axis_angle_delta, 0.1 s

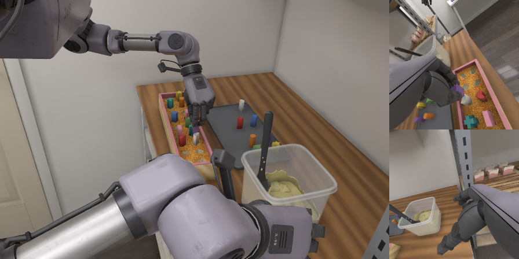R 393 -232 297, 4 73 -68, 99 -12 -7, 96, tips 15 -12 123, 26 105 124, 5 106 125, -16 106 122, -40 102 103. L 294 277 144, 0 1 -100, -40 92 1, 12, tips 15 -32 124, 22 -59 125, 5 -58 126, -12 -42 56, -28 -39 51. Base. Camera 255 -588 698, 4 83 -56, 100 -3 3

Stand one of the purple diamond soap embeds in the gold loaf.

right position: 0.0 0.0 0.0; thumb: 0.0 0.0 0.0
left position: -2.5 -3.5 -0.2; rotation: -0.03 0.04 -1.00 15.2; gripper: 0.0; thumb: 0.1 -1.2 -0.3; index: 0.0 0.5 -0.2; middle: 0.0 0.6 -0.2; ring: 0.0 0.0 0.0; little: 0.0 0.0 0.1
base: 0.0 0.0 0.0
